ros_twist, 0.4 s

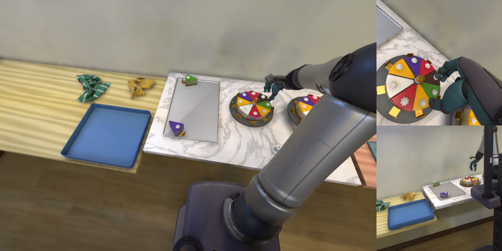R 599 -141 170, 0 0 -100, 100 8 0, 44, tips 15 17 124, 24 76 125, 6 76 125, -10 40 66, -21 39 60. Base. Camera 10 163 740, 53 8 -85, 15 -99 0

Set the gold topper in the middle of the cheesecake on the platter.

twist: {linear: {x: 0.000, y: -0.001, z: -0.001}, angular: {x: 0.00, y: 0.00, z: 0.00}}
gripper: {position: 0.044}
thumb: {thumb_x: 0.000, thumb_y: 0.000, thumb_z: 0.000}
index: {index_x: 0.000, index_y: 0.000, index_z: 0.000}
middle: {middle_x: 0.000, middle_y: 0.000, middle_z: 0.000}
ring: {ring_x: 0.000, ring_y: 0.000, ring_z: 0.000}
little: {little_x: 0.000, little_y: 0.000, little_z: 0.000}
cmd_vel: {linear: {x: 0.000, y: 0.000}, angular: {z: 0.000}}
